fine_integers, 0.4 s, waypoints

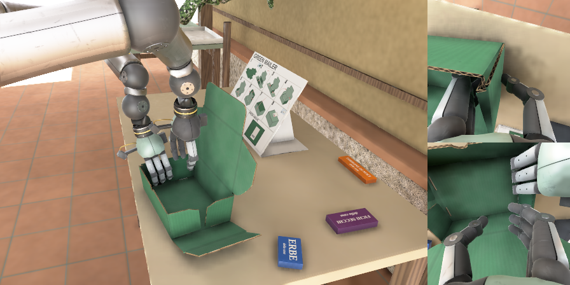R 560 30 126, 3 12 -99, -3 99 12, 38, tips 0 -29 145, 23 26 146, 0 27 147, -23 26 147. L 501 111 28, 21 -17 -96, -3 98 -17, 4, tips 0 11 143, 23 -11 144, 0 -10 145, -23 -10 145. Base. Camera 300 -792 631, 34 82 -47, 93 -38 1
55961,3006,12558,-395,31013,1897,3801,0,-2893,14453,2303,2557,14648,0,2678,14662,-2303,2556,14677,50144,11076,2822,-685,29258,-2531,390,0,1143,14280,2303,-1064,14440,0,-1017,14537,-2303,-1008,14522,0,0,0

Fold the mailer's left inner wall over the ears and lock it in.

56145,8618,11617,-425,31232,3190,3501,0,-2693,14453,2303,2491,14670,0,2646,14653,-2303,2582,14708,50184,11228,2751,-688,29258,-2558,53,0,-367,13571,2303,-284,14134,0,-40,14137,-2303,-31,14108,5,1,2
